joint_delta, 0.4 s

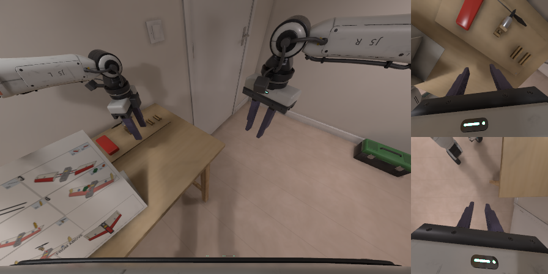R joints 113 36 -108 97 -72 84 106, 471 -165 175, 0 0 -100, 75 66 0, 34. L joints 101 41 -109 80 -79 80 -50, 542 269 99, 0 -1 -100, 100 6 0, 62. Torso joints 389. Base. Head 0 49. Camera 148 0 506, 66 0 -75, 0 -100 0

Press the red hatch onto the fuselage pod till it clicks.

R500500500500499500501500 L490592511455479521136500 B500500500 E499500
